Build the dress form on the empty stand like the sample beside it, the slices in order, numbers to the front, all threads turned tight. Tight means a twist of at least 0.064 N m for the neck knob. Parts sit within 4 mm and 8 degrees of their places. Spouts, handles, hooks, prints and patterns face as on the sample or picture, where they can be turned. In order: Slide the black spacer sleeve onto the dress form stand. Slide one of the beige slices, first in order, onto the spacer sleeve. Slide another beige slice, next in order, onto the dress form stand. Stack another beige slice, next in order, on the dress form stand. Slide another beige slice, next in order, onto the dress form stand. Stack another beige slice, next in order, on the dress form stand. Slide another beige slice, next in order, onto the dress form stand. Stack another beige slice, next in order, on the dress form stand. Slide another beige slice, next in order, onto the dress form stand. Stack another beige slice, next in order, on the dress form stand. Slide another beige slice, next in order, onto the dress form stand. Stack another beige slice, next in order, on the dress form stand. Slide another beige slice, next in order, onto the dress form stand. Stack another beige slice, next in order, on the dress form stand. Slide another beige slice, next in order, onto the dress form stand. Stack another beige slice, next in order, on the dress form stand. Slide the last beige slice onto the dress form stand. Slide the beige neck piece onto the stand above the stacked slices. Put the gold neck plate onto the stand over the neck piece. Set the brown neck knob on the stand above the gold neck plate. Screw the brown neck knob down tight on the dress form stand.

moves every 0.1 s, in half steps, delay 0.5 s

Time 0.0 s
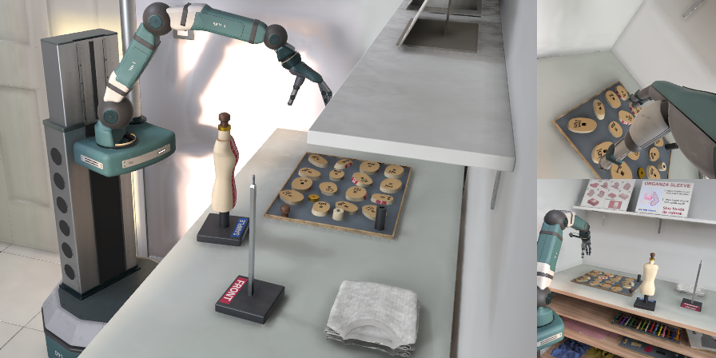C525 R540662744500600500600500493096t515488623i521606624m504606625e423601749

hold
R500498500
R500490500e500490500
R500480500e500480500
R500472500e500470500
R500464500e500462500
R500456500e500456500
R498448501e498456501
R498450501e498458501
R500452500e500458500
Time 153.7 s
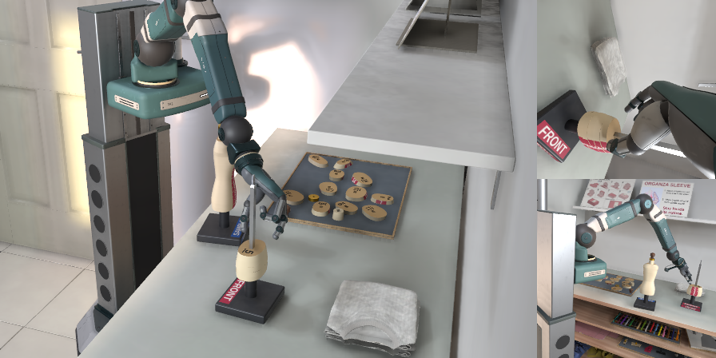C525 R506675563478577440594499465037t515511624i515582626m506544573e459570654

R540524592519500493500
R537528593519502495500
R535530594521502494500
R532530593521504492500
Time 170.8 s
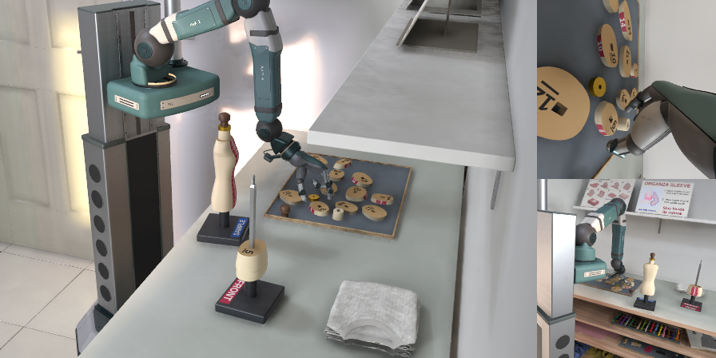C525 R544706665519578441595499530038t515510624i515583625m506543574e494575689

hold
R505502502499498498500
R510506505497496497500
R510512503497496497500
R504518500497498497500
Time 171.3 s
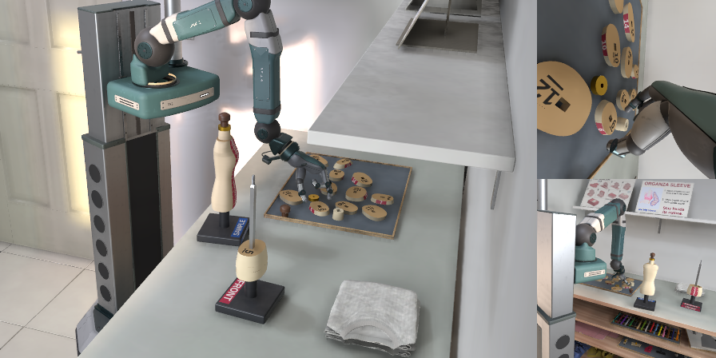C525 R544706665521576439595500532038t515510624i515583625m506543574e494576689

R500522500497498499500
R500524500
R501520502
R500514500
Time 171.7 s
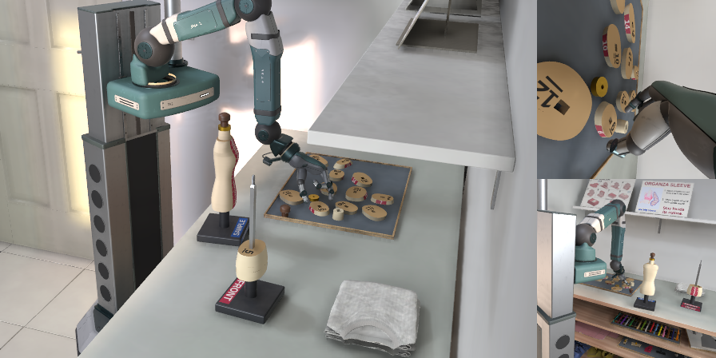C525 R545707665523575438594499534038t515510624i515583625m506543574e495577690

hold
R500502500
Rt500505500i500495500
hold
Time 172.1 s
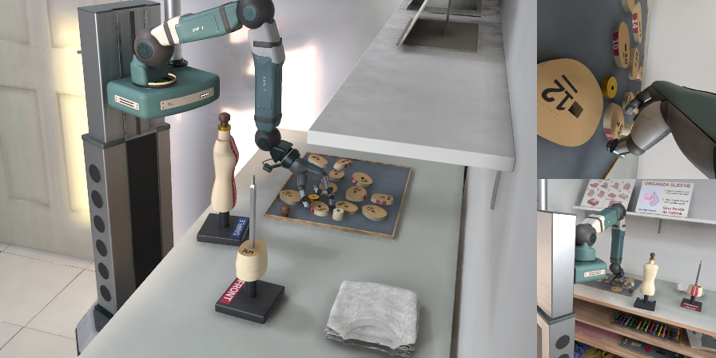C525 R546711665524574437594499534038t515510624i515583625m506543574e497582689

Ri500495500
Rt500504500i500495500
Rt500504500i500495500
Ri500495500
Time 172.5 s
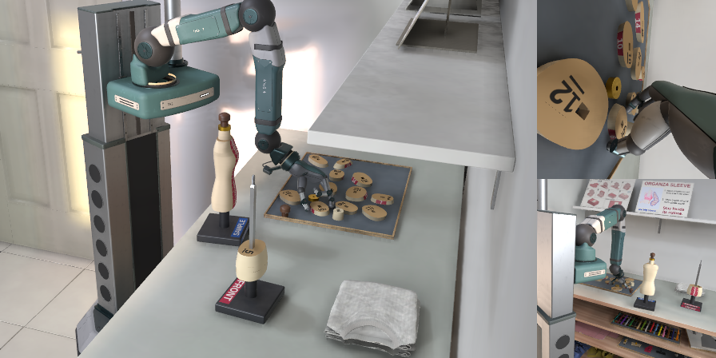C525 R546713665524574437594499535038t515510624i515583625m506543574e498583689

Ri501497500m500500499
Rt501504499i501495499m500500497
hold
R498496501t500506499i500494499m500500497
R498490501m500500497
R500482500m500500497
R500478500
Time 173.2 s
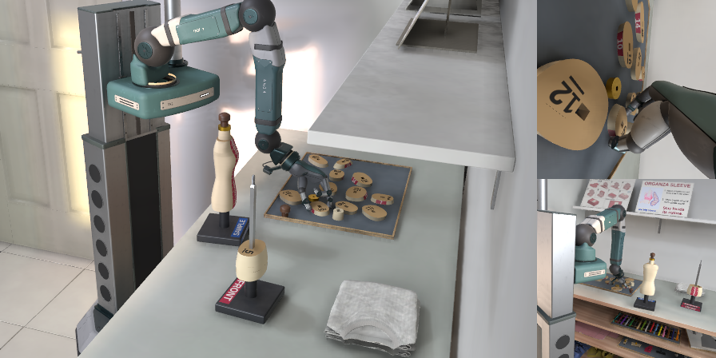C525 R546712665524574437594499535029t515515624i515576626m506543573e498583689

R500478500t501506500m500500497
R499480498
hold
R500496500
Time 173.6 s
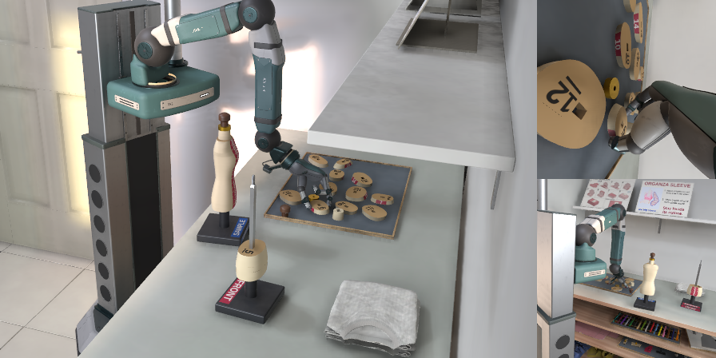C525 R546711665524574437594499535029t515516624i515575625m506544569e497582689

R500500500
hold
R500498500
R499486498
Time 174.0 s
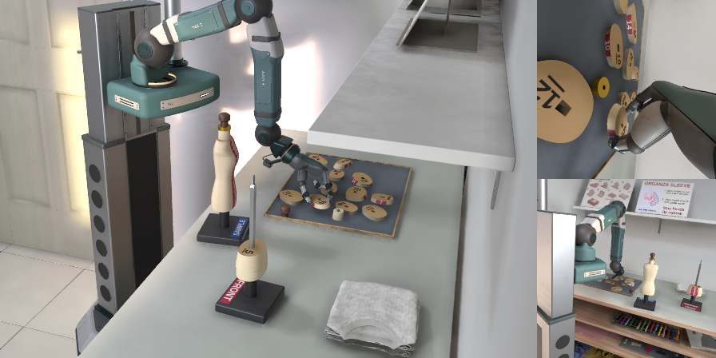C525 R546707665524574437594499534029t515516624i515575625m506544566e496578690

R499470496
R496448489499502498500
R492434478500506500500
R485426461500510500500
R481422443500512500500
R475428428500516500500
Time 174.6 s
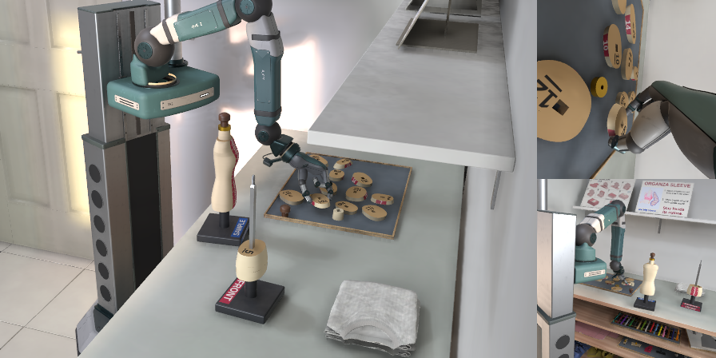C525 R546706665524574437594499534029t515516624i515575625m506544566e495577690

R472436419500518500500
R470442413500520500500
R469446411500520500500
R468446409499518503500
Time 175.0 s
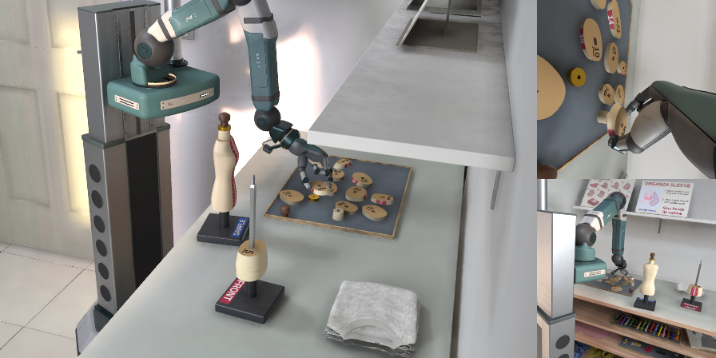C525 R543690659521574436595498530029t515516624i515575625m506544566e485562689

R467446410499518503500t499506499m500501500
R467446410500518500500
R467446410500518500500
R468446409500518500500
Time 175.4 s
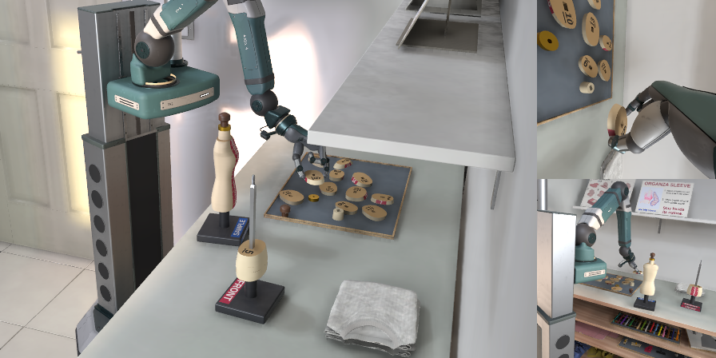C525 R537677642512574434599498517029t515516624i515575625m506544566e474553686

R469446411500518500500
R467448412500516500500
R467446412498516501500
R467446410498516501500
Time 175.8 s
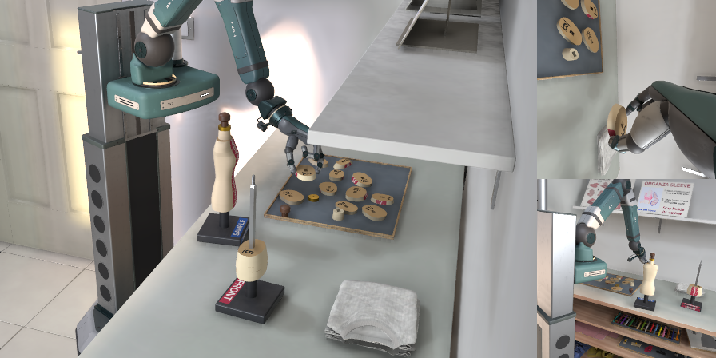C525 R531667626504574433600499505029t515516624i515575625m506544566e466549684

R467446412500516500500
R467446412500514500500
R467446410498514501500
R467450410498514501500
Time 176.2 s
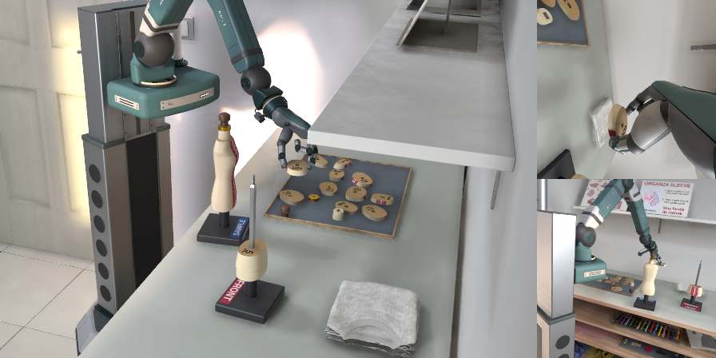C525 R525655607495574433600499492029t514516624i515575625m506544566e459546681

R466454408500514500500
R466462408500514500500
R464468409498512501500
R467480418498510501500
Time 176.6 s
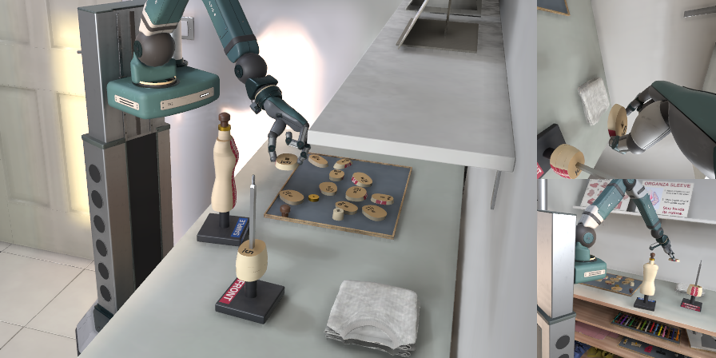C525 R517642586487574434598499480029t514516624i515575625m506544566e453545678

R472492431500510500500
R479498450
R486500469498504501500
R493500486
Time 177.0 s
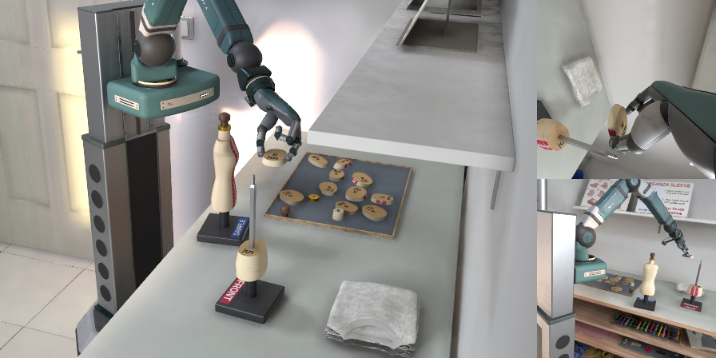C525 R510633567480574436595499470029t514516624i515575625m506544566e451549671

hold
Rt501505500
R500500500
R498500501
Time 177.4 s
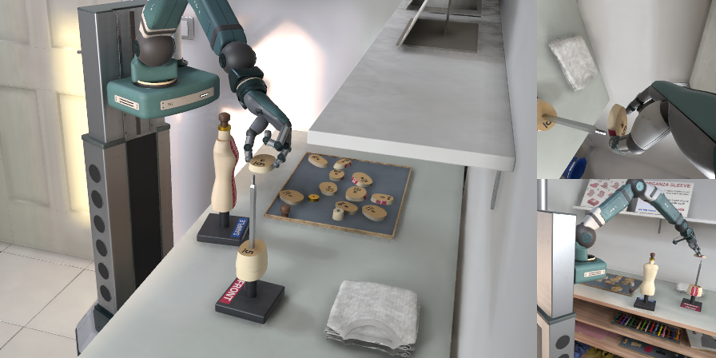C525 R504631554476574437594500465029t514516624i515575625m506544566e451553665

R490500502499502498500
R482500503501504497500
R482506503501504497500
R490514502501504497500
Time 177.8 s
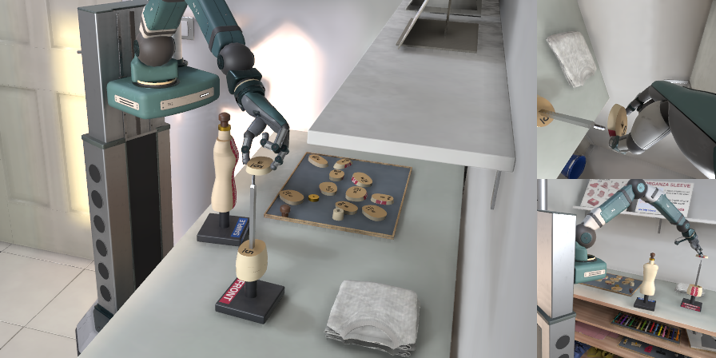C525 R504631553476574437593500464029t514516624i515575625m506544566e451554665

R496518501
R498520501
R500516500
R500512500
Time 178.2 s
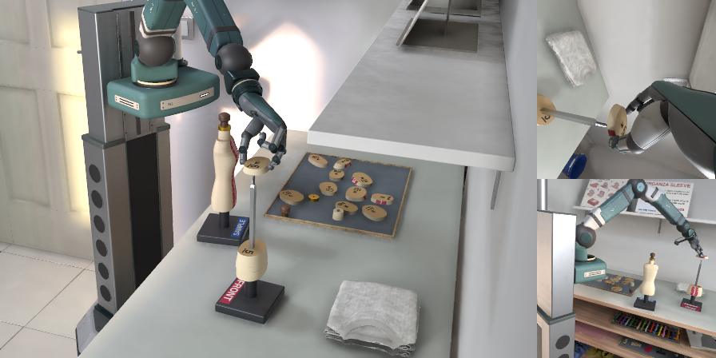C525 R501632553476574438593499462029t515516624i515575625m506544566e450553665

R500508500
hold
R500500500
hold
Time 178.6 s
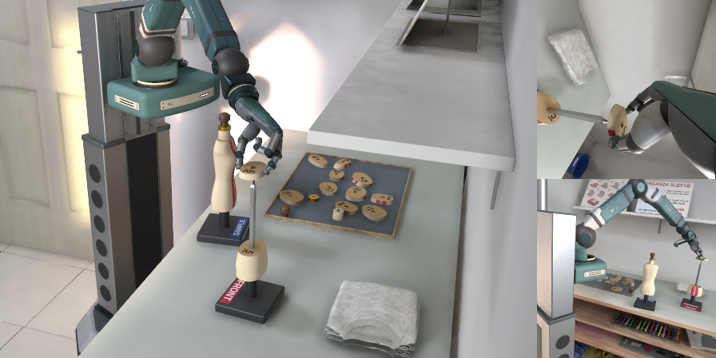C525 R500636553476575438592498461029t515516624i515575625m506544566e450554664

hold
R501508502
R501514502
R502520499
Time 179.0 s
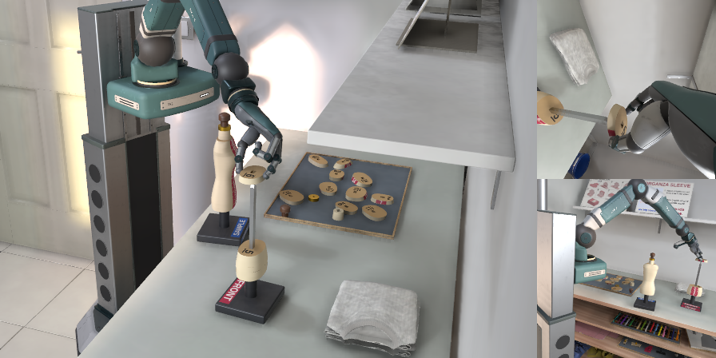C525 R500637553476575438592498461029t515516624i515575625m506544566e451554664

R502520499
R500520500
R500520500
R500526500
R500534500
R500546500
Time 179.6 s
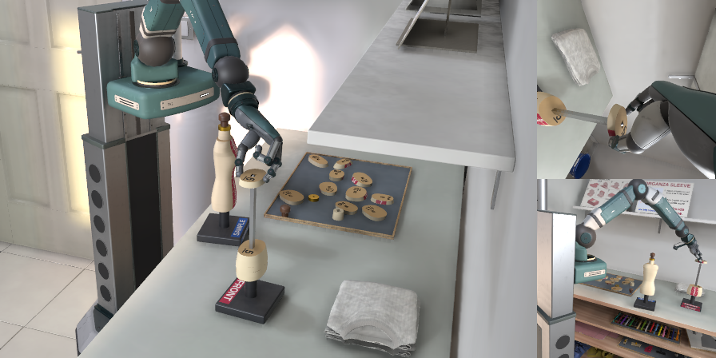C525 R500639553476575438592498461029t515516624i515575625m506544566e451555663

R500558500
R500568500
R500574500
R501576502
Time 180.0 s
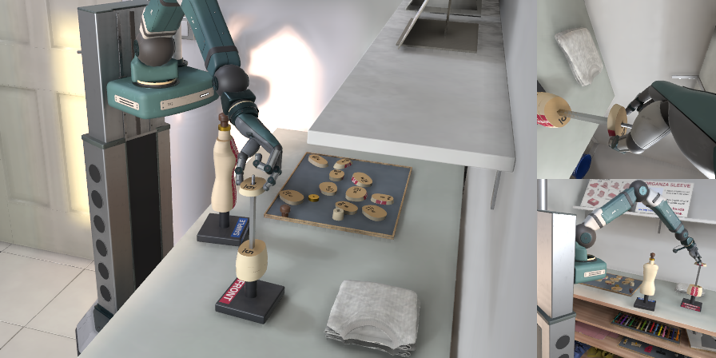C525 R500644553476575438592498461029t515516624i515575625m506544566e452557661

R501572502
R500562500
R500550500
R500536500
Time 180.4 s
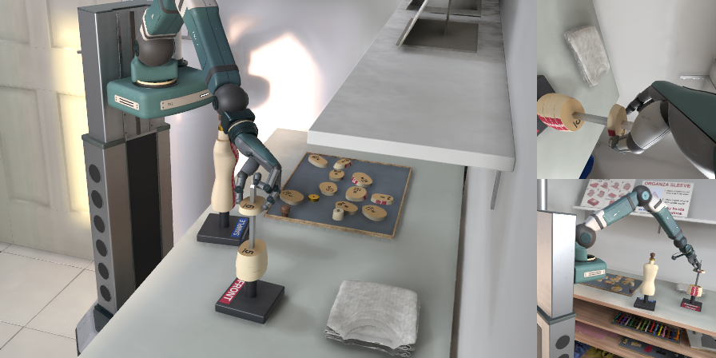C525 R500656553476575438592498461029t515516624i515575625m506544566e454562657

R501526502
R501516502
R501510502i501496500
R500504500t500502500i500499500
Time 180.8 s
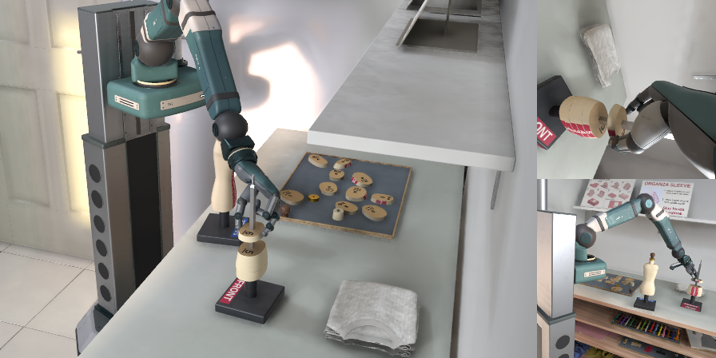C525 R500671553476575439592498461029t515516624i515575625m506544566e456571652

R500502500t500499500i500501500
Rt500496500i500503500
Rt500494500i500505500
Rt500494500i500507500m500499504
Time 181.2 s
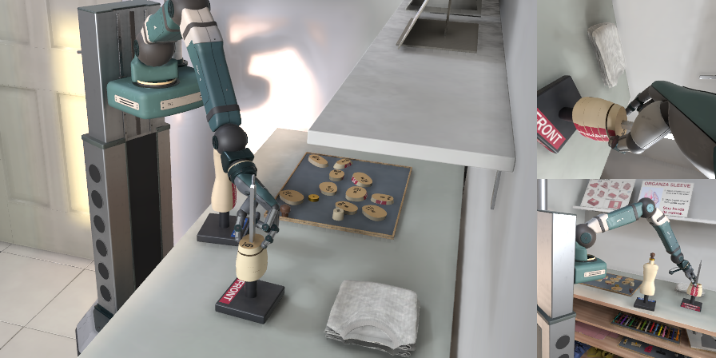C525 R500678553476575438592498461029t515516624i515575625m506544566e457575650

Rt500497500i500505500m500499505
Rm500500506
Rm500500504
Rm500500503
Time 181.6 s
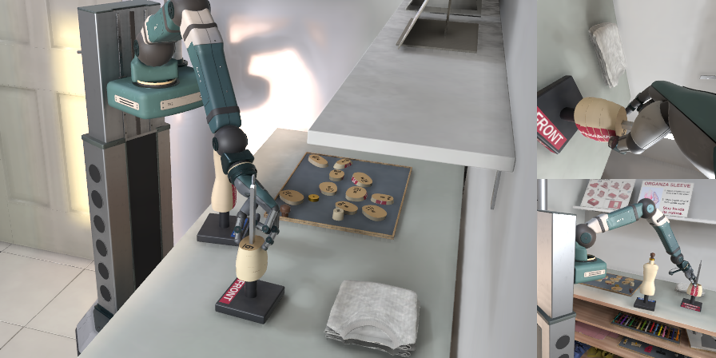C525 R500678553476575438592498461033t515514624i515578625m506544566e457575650

hold
hold
R503488509500498500500t500505500i500495500
R508476521500496500500
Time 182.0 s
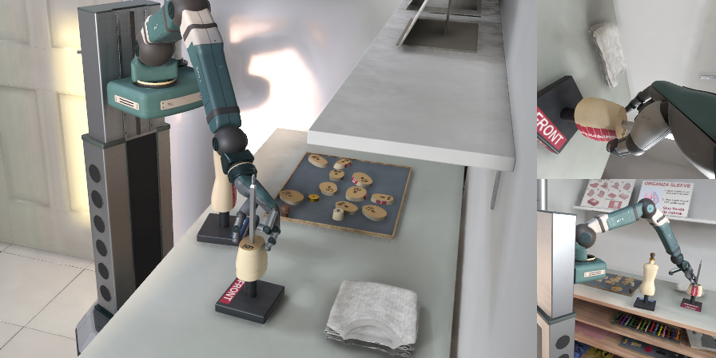C525 R500678553476575438592498461039t514509624i515584625m506544572e457575650

R517470541500494500500i500495500
R529474560500492500500t500504500i500497500
R544476573504490500500t501502500i501496500
R557478579511490500500i500499500
R566486580521494499500t500501500
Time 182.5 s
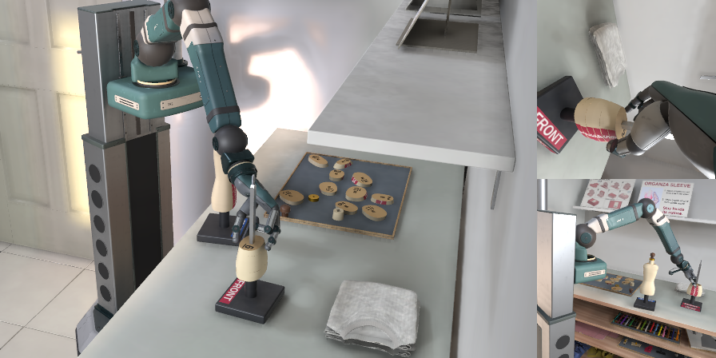C525 R501678554476575438592498462038t515510624i515583626m506543574e457574651

R568494579532500499500
R563504579540508498500
R559510578544516497500
R554512570543524495500
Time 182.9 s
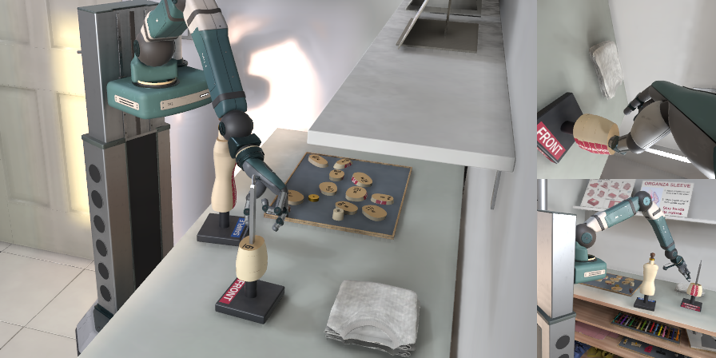C525 R507672565480575438594498467030t515515624i515577626m506543574e459566657

R547514564540530494500
R540516556538534492500
R533516549533538490500
R531514544528540490500
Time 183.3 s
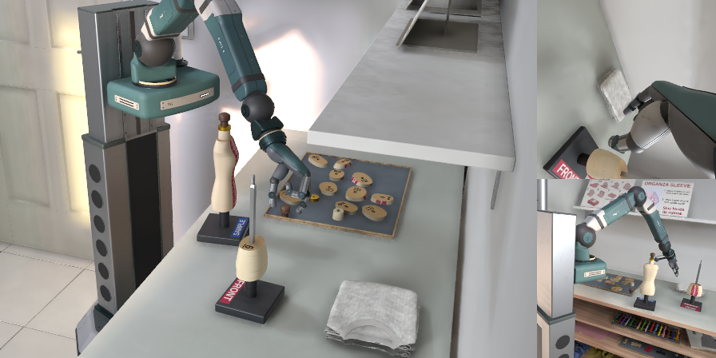C525 R520671583481587455595504468029t515516624i515577626m506543574e464561664

R526512542526540488500
R523512538526542488500
R520512537523544487500
R521512535520544486500
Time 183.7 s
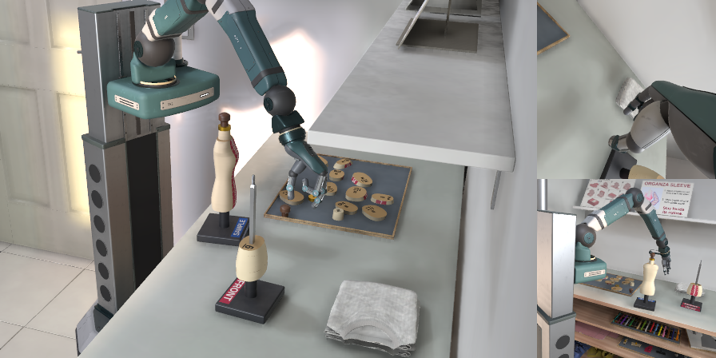C525 R530674598479597487586512451029t515516624i515577626m506543574e469563667

R520512537520544484500
R518514538517544483500
R518514538516544481500
R518514542516544479500
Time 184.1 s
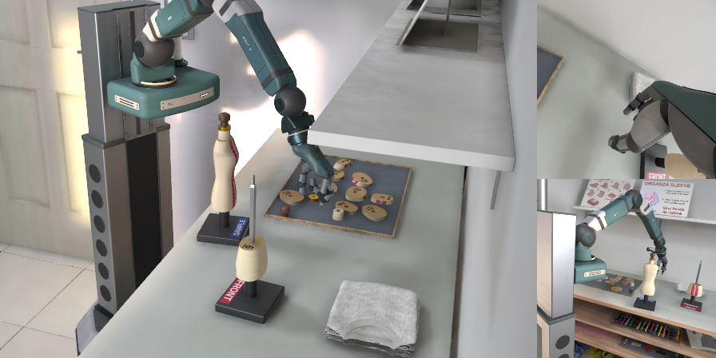C525 R537677609489598514567518428029t515516624i515577626m506543574e473565668

R519516546515542477500
R524518553514540475500
R529518560514538474500
R535522572515536471500
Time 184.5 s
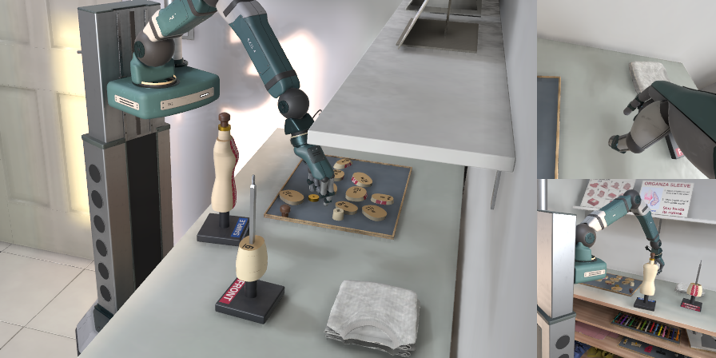C525 R541680617508596528543522412029t515516624i515577626m506543574e474564671

R541526583514530469500
R548528589511518472500
R551526592508506480500
R554524593505492490500
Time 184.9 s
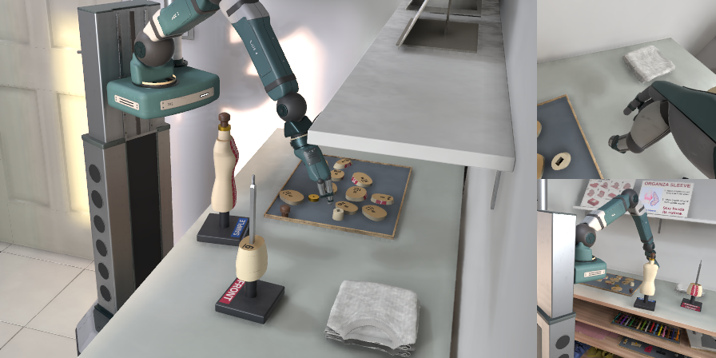C525 R546683626530590532521526406029t515516624i515577626m506543574e476564674

R558522592500484496500
R560520593499480498500
R558522594500480500500
R557526590500482500500
